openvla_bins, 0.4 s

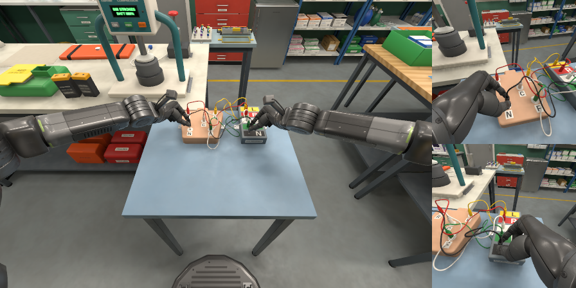R 138 -69 683, -54 44 72, 21 -76 62, 1, tips 16 35 124, 16 57 127, 6 45 64, -10 43 57, -22 42 52. L -110 -86 695, 55 47 69, 12 77 -62, 0, tips 15 -37 124, 16 -59 127, 7 -44 65, -10 -42 57, -22 -41 52. Base. Head 0 49. Camera 559, 0 -65 -76

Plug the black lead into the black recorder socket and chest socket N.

128 132 132 131 127 129 0 128 128 128 128 128 128 128 128 128 128 128 128 128 128 128 128 132 133 130 129 127 1 128 128 128 128 128 128 128 128 128 128 128 128 128 128 128 128 128 128 128 128
